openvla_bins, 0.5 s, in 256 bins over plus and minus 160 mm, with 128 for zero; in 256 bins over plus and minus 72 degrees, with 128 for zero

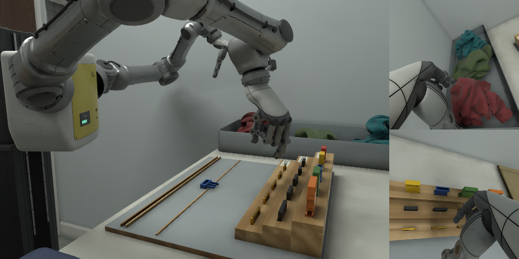R 173 38 778, -11 87 48, 54 46 -71, 36, tips 13 15 134, 16 87 136, 7 47 80, -11 44 71. L 143 -219 1290, 0 98 19, -100 -1 3, 104, tips 9 10 133, 25 -112 135, 6 -113 135, -11 -113 131. Base. Camera 329, 0 -98 -19

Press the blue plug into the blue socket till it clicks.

73 141 155 127 48 116 89 128 128 128 128 128 128 128 128 128 128 128 128 128 128 128 128 128 128 255 128 128 128 128 128 128 128 128 128 128 128 128 128 128 128
